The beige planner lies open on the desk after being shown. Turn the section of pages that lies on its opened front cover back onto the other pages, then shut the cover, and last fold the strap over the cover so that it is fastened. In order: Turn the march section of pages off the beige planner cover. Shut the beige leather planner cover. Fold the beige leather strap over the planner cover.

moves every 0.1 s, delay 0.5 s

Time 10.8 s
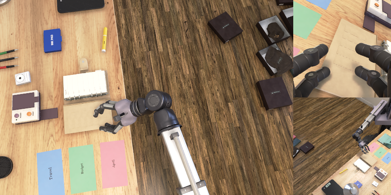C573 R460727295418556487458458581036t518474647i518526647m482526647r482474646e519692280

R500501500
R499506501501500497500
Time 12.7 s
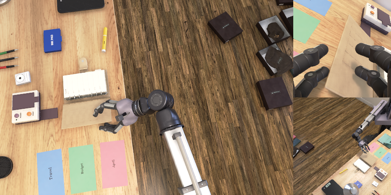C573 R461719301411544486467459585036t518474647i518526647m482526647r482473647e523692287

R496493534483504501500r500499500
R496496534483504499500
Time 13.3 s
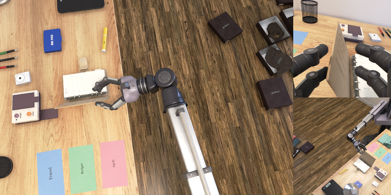C573 R459708321404525485481487597036t518474647i518526647m482526647r482475646e524692308

R493516529487505490500
R493518526487505489500
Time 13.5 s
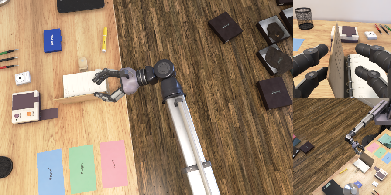C573 R458707328404524485484500599036t518474647i518526647m482526647r482475646e523692314

R493520521488505488500
R493522517490506487500
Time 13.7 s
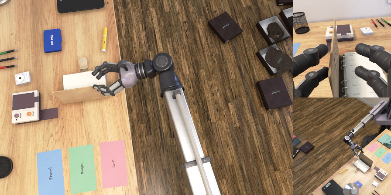C573 R457708334405526485488512599036t518474647i518526647m482526647r482474646e522692320

R493523514491506486500m500499500
R494522513492505486500
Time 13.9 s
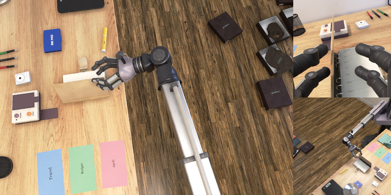C573 R456712340406532485493523597036t518474647i518526647m482526647r482474646e519692326

R495517513495504490500
R496511514498503493500
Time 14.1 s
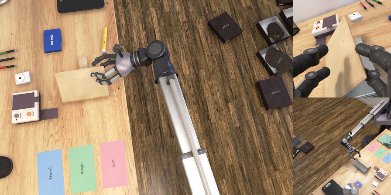C573 R454716346409538486499533595036t518474647i518526647m482527647r482474646e516692331

R496507515500501496500
R493504518500500498500
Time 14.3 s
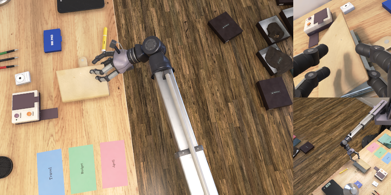C573 R453721349412546486507539592036t518474647i518526647m482527647r482474646e513692334

R484502525500500499500
R474501531
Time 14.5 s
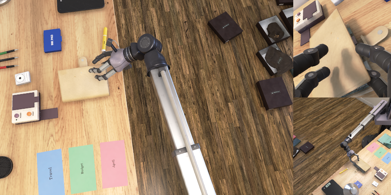C573 R452725352417554486514543589036t518474647i518526647m482526647r482474646e509692337

R467501530
R466500525
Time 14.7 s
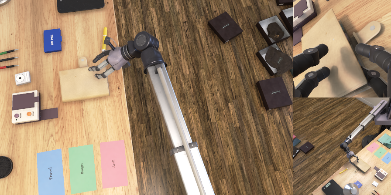C573 R451727355419557487517544588036t518474647i518526647m482526647r482474646e508692340

R468501517501500499500
R474503509501500498500
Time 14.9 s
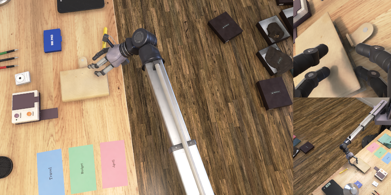C573 R449728359420558487517543588036t518474647i518526647m482526647r482474646e505692345

R483502503
hold
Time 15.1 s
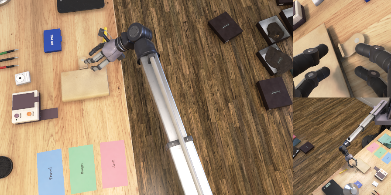C573 R443728366420558487517543588036t518474647i518526647m482526647r482474646e498692351

R501500500
R501500500
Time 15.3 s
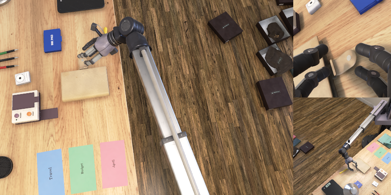C573 R435728371420558487518543588036t518474647i518526647m482526647r482474646e491692356

R500501500
R497506499500499497500
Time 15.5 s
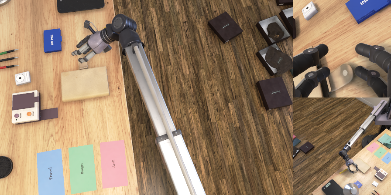C573 R430729372421560487518542589036t518474647i518526647m482526647r482474646e487692357

R495511497501498494500
R496510494501499494500
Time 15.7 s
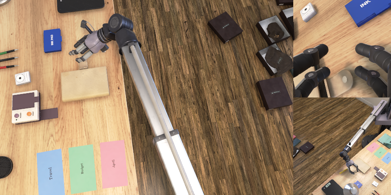C573 R430729372421560488518542589036t518474647i518526647m482526647r482474646e487692356

R499506491501500496500
R501502490
R502499491500499500500
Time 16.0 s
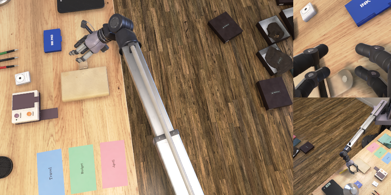C573 R430729372421560488518542589036t518474647i518526647m482526647r482474646e486692356

R503493493500499504500
R504486494500499508500
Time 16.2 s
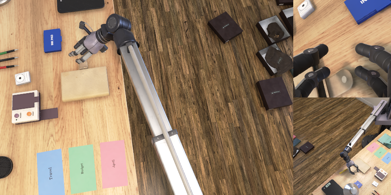C573 R429732372424564487519540589036t518474647i518526647m482526647r482474646e484693356

R506481492502497511500
R506480488504496513500
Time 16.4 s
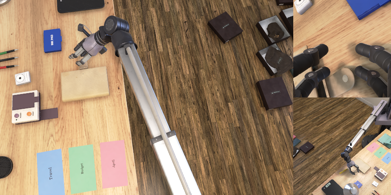C573 R429733369426566488520539590036t518474647i518526647m482526647r482474646e483693353

R506482483505495512500
R507486479506495509500
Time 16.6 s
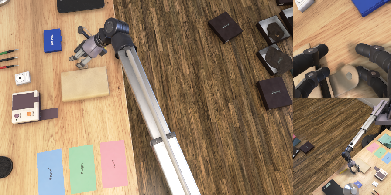C573 R429733368425565487519540590036t518474647i518526647m482526647r482474646e485693352

R507491477507496506500
R506495476507496504500
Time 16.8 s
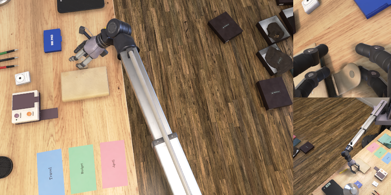C573 R430729366421560486515541590036t518474647i518526647m482526647r482474646e488692351

R504500476506496501500
R503505478506497499500
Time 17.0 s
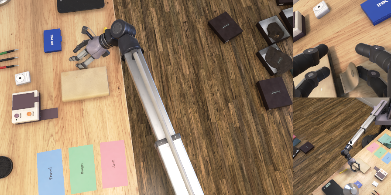C573 R431725363416553486509539592036t518474647i518526647m482526647r482474646e492692348

R502508481506497497500
R501510485505497495500
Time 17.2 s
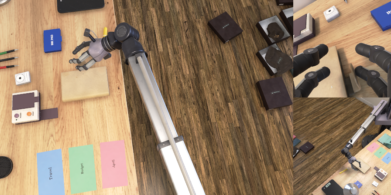C573 R433722358414548485503534594036t518474647i518526647m482526647r482474646e495692343

R500512490503498494500
R500512495501500493500
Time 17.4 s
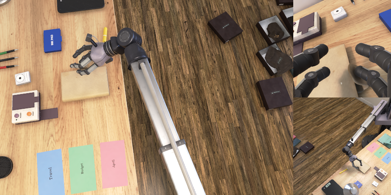C573 R434721353413547485499530596036t518474647i518526647m482526647r482474646e496692338

R500508498
hold
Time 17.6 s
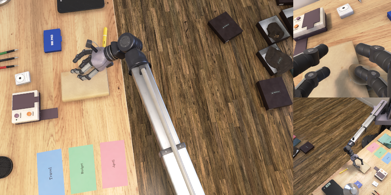C573 R434722350414549485498526597036t518474647i518526647m482526647r482474646e496692335

Rm500501501
hold
